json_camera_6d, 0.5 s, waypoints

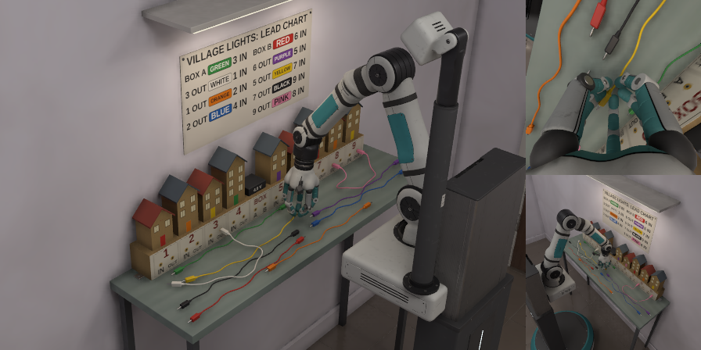R 108 109 2442, -10 90 43, -47 -42 78, 19, tips 0 -16 147, 16 -5 147, 9 13 147, -11 16 148, -19 -7 148. Base. Camera 2229, 1 -86 -50
{"arm": {"position": [0.108, 0.109, 2.442], "rotation": [-0.877, 0.126, -0.464, -0.471, -0.417, 0.777], "gripper": 0.019, "thumb": [0.000, -0.016, 0.147], "index": [0.016, -0.005, 0.147], "middle": [0.009, 0.013, 0.147], "ring": [-0.011, 0.016, 0.148], "little": [-0.019, -0.007, 0.148]}, "base": [0.000, 0.000, 0.000]}

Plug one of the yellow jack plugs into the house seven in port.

{"arm": {"position": [0.109, 0.108, 2.442], "rotation": [-0.877, 0.126, -0.463, -0.471, -0.415, 0.778], "gripper": 0.015, "thumb": [0.000, -0.016, 0.147], "index": [0.016, -0.005, 0.146], "middle": [0.009, 0.013, 0.147], "ring": [-0.011, 0.008, 0.145], "little": [-0.014, -0.001, 0.145]}, "base": [0.000, 0.000, 0.000]}
